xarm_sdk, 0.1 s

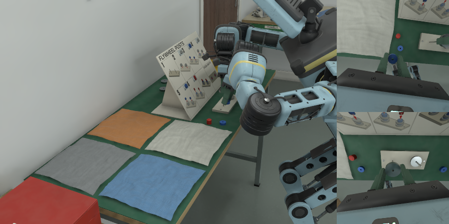R 455 -64 98, 1 -1 -100, -8 -100 1, 41. L 443 125 134, 27 -13 -95, -42 -91 0, 25. Base. Camera 466 1365 721, 14 -88 -46, -99 -14 -4
right.set_servo_cartesian([454.8, -64.2, 97.8, 179.2, -0.4, -4.4])
right.set_gripper_position(317)
left.set_servo_cartesian([443.1, 124.7, 134.0, 179.8, -17.7, -25.1])
left.set_gripper_position(192)
base.move(0.0, 0.0, 0.0)

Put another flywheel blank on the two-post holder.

right.set_servo_cartesian([454.7, -64.2, 96.1, 179.2, -0.4, -4.4])
right.set_gripper_position(272)
left.set_servo_cartesian([443.1, 124.9, 134.4, 179.9, -17.7, -25.1])
left.set_gripper_position(154)
base.move(0.0, -0.2, 0.0)
